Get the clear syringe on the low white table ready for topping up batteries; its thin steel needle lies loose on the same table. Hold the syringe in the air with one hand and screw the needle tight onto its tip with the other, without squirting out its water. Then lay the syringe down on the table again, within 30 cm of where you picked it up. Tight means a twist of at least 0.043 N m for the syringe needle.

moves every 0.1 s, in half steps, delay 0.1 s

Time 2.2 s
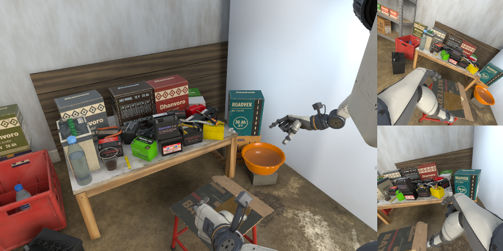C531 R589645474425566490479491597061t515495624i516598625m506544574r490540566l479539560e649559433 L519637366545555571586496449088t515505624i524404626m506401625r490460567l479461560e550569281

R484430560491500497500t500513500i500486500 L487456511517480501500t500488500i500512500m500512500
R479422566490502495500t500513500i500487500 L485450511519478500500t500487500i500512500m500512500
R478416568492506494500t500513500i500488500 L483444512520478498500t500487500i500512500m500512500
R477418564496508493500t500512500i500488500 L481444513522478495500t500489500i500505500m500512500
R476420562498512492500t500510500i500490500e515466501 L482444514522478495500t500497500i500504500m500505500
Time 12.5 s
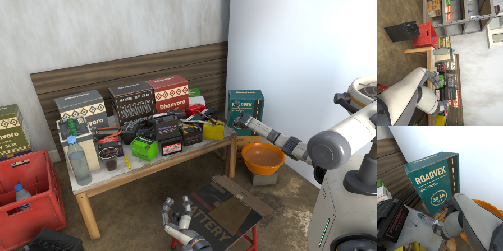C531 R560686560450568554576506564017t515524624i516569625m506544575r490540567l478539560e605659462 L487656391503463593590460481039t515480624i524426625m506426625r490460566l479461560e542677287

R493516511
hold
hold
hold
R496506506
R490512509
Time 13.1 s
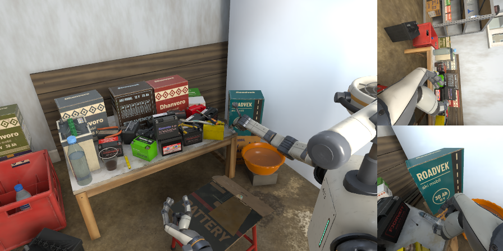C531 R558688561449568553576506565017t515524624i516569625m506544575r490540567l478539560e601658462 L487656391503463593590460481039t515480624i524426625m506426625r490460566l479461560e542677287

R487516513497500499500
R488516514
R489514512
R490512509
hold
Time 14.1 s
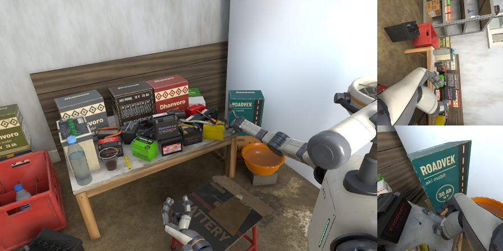C531 R554693565449568552575506565017t515524624i516569625m506544575r490540567l478539560e590653463 L487656391503463593590460481039t515480624i524426625m506426625r490460566l479461560e542677287

R500504500
R500504500500498500500
R500504500
R500504500
R500500500
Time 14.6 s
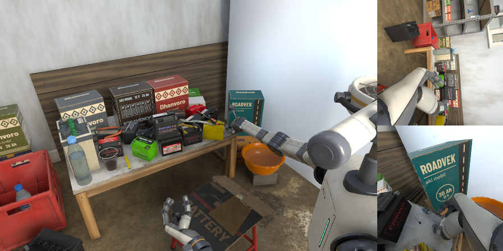C531 R554694565449568552575506566017t516524624i516569625m506544575r490540567l478539560e590653463 L487656391503463593590460481039t515480624i524426625m506426625r490460566l479461560e542677287

hold
Rt499500501
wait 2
Rt499500500
Rt499506500i500497501
R500500500t499507500
Ri499496500
Rt499507499i500494499
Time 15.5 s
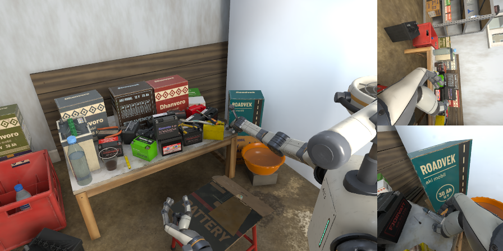C531 R554694565449568552575506566013t516528625i516568626m506543574r490540567l478539560e590653463 L487656391503463593590460481039t515480624i524426625m506426625r490460566l479461560e542677287

Rt499502499i500493499
hold
R500500500t500504499i501497499r500500499
Rt500510497i501492497m500500497r500500497l501500498
Rt501515496i502487496
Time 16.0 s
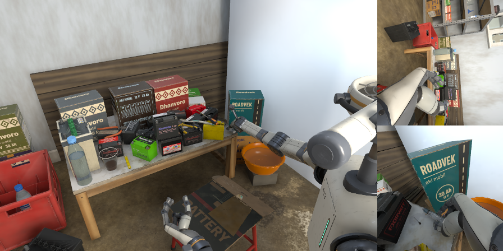C531 R555694565449568552575506566007t515532624i515563626m506543574r490540566l478539560e590653463 L487656391503463593590460481039t515480624i524426625m506426625r490460566l479461560e542677287

Rt500510497i501489497m500500497r500500497l501501497
Rt500511497i502487496m500500497r500500497l501500497
Rt500512496i502485495m500500497l501500497
Rt501514495i503483494m500500497r500500497l500500498
Rm500500497r500500497l500500498
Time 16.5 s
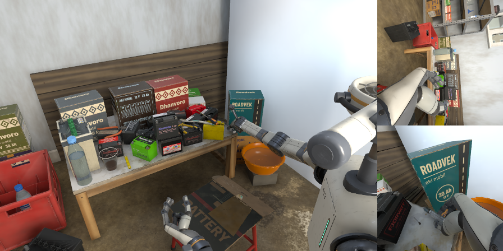C531 R555694565449568552575506566003t516536624i515563625m506544570r490540562l479539556e590653463 L487656391503463593590460481039t515480624i524426625m506426625r490460566l479461560e542677287

Rm500500497l500500498
Rm500500497r500501497l500501498
hold
R497492499t500512496m500500497r500501498l500501498 L496500508
R497484499 L493502517
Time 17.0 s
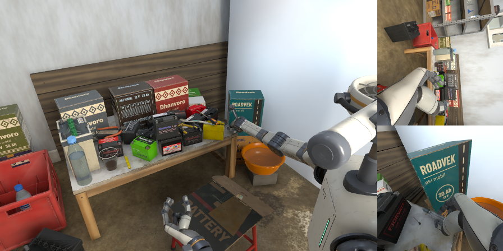C531 R555694565449569552575506566002t516536623i515563625m506544566r490541558l479540553e590653463 L487656391503463593590460481039t515480624i524426625m506426625r490460566l479461560e542677287

R504472494m500501498r500501499l500501499 L489504525
R517462486t502508498i501489497l500501499 L487506530
R525448475t502504499i500494498r499501499 L483504533
R535438465t503506498i501493498r499501499 L483504533
R542430455t503508497i502491497 L485506532
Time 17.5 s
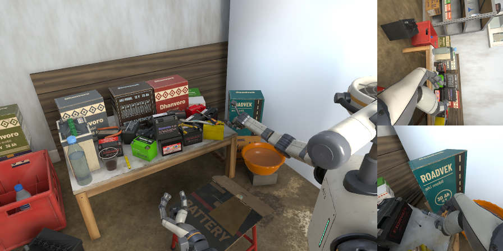C531 R558685562449568552575506566003t514535624i515562625m506545563r490542556l478542551e600657463 L483657398503463593590460481039t515480624i524426625m506426625r490460566l479461560e539678293

R546424447t503511497i502490497 L485506532
R541426440501496502500t502512496i502488496 L488504527
R533428432502492506500t502514496i501487496 L492502520
R509448424503486510500t503514495i502486495 L495502510
R487464414504480513500t503515495i502485495
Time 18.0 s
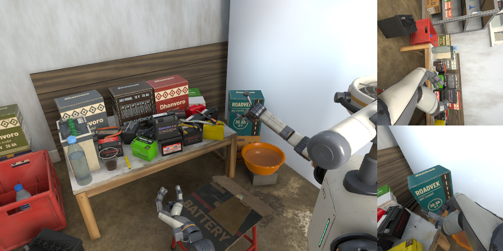C531 R568666547446567552573507568003t515535624i516562625m506545563r490543556l478542551e620659460 L480658406503463593590460481039t515480624i524426625m506426625r490460566l479461560e537678301

R467484412506474517500e522548459
R452496412509472520500e519546456
R442502414509470520500e515546455 L500500500
R441504416509468520500e510544455
R444504417509470520500e508540455
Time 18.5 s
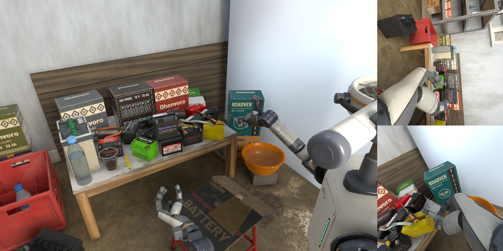C531 R558660523426553541555511583003t515536624i515562625m506545563r490543556l478542551e625671449 L480658406503463593590460481039t515480624i524426625m506426625r490460566l479461560e536677302

R443504416509470520500e508534455
R442504418509470520500t503513496i502487496e507530458
R442504418509470520500t503511497i502488497e507528458
R441504416507470521500t503513496i502487496e505526458
R441504416507470521500t503511496i502488496e504522461
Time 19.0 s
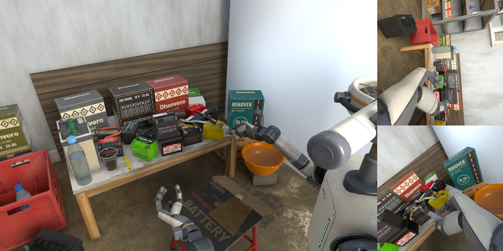C531 R542660500409535522528511596003t515535624i515562625m506545563r490543556l478542551e627681437 L480658406503463593590460481039t515480624i524426625m506426625r490460566l479461560e536678302

R441504416509468520500t502510497i501490497
R442502420509470520500t502508498i501492498
R439502417509470520500t502506498i501493498
R439504417509470520500t502508497i501491497
R441504416509470520500t502510497i502489497e492510482
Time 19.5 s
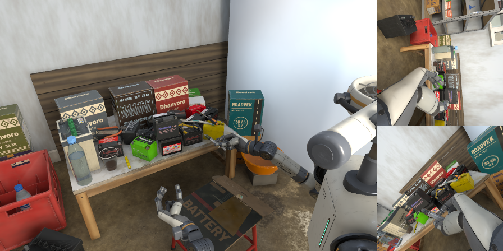C531 R525660477401516498499505600004t516535624i515562625m506545563r490543556l478542551e626686428 L480658406503463593590460481039t515480624i524426625m506426625r490460566l479461560e536678302

R441504416509470520500t502512496i502488496e489508491
R440504419509470520500t502514496i502487496e482506495
R437504417509470520500t502515495i502485495e475506500
R440502421510472518500
R439504417510470518500t502515495i503484495
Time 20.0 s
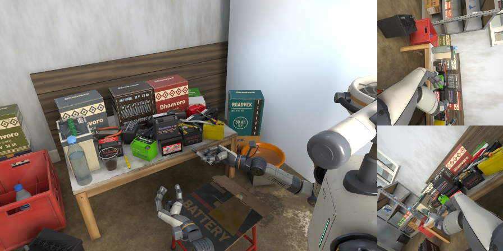C531 R509660453404499472472494596003t516535624i515562625m506545563r490543556l478542551e621689424 L480658406503463593590460481039t515480624i524426625m506426625r490460566l479461560e536678302

R439504417509470520500
R438502421509470520500
R438502419508470518500
R438502421508472518500
R449502435509476514500
